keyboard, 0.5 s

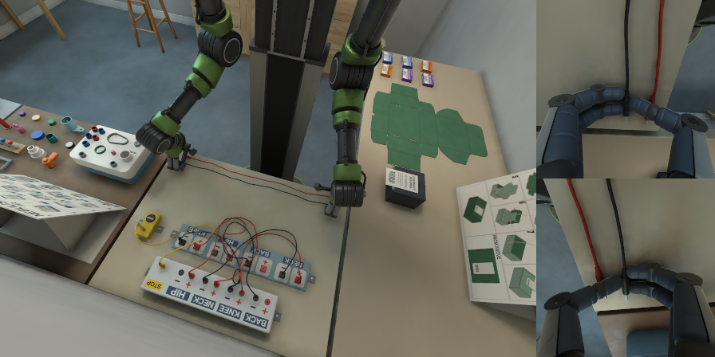R -286 813 554, 0 100 0, -30 0 -95, 5, tips 0 -12 127, 12 10 129, -12 11 129. L 278 813 385, 0 100 0, 32 0 95, 5, tips 0 13 127, 12 -10 129, -12 -10 129. Base. Camera 810, 5 85 52, 100 -6 0

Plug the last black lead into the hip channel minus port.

R> x3 thumb 0 5 -3 index 0 -3 -1 middle 0 -3 -1 L> x4 thumb 0 -7 -3 index 0 1 -2 middle 0 0 -2
